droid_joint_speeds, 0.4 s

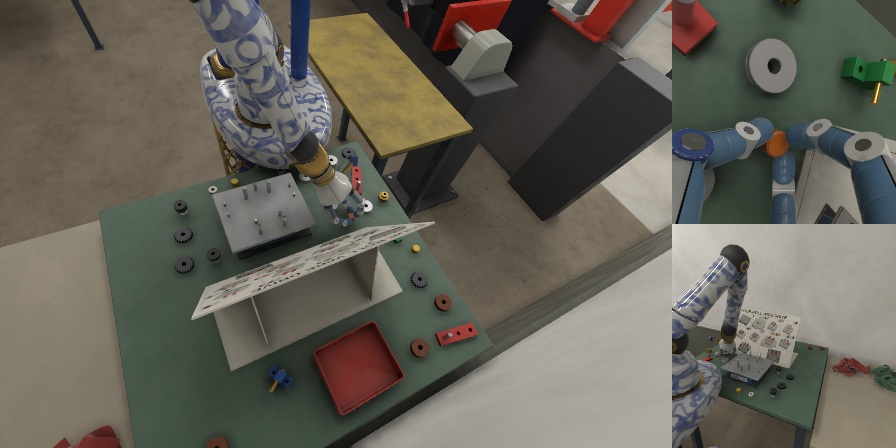R joints 37 38 38 143 -32 -16 30, 425 112 25, 36 46 -81, 93 -20 30, 15, tips 0 -17 146, 9 5 144, -16 9 147. Torso joints 576. Base. Camera 782 -200 725, -42 31 -85, 42 90 12

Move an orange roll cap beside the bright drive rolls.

[-0.09, 0.07, -0.10, -0.02, 0.03, -0.07, -0.06, 0.93, 0.000, -0.009, 0.004, 0.000, 0.000, 0.000, -0.005, 0.010, 0.004, 0.000, 0.000, 0.000, 0.000]
